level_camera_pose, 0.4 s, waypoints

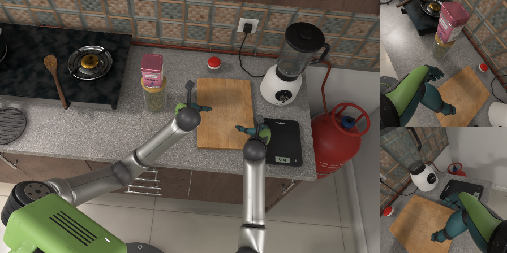R 275 1058 565, -35 64 69, 94 29 20, 86, tips 15 -4 124, 21 97 126, 4 97 125, -12 98 122, -28 98 106. L 71 1009 614, 62 63 46, 79 -50 -36, 86, tips 15 3 125, 21 -97 125, 4 -98 125, -12 -98 122, -27 -98 105. Camera 1232, 4 88 47, 100 -4 0
R569765391465564569594529520086t500500500i500500500m500500500r500500500l500500500 L518752404562563546579450464086t500500500i500500500m500500500r500500500l500500500

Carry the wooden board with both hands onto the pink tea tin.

R575785397467575558594527519086m500499500 L525783397560573532580446473086i500501500
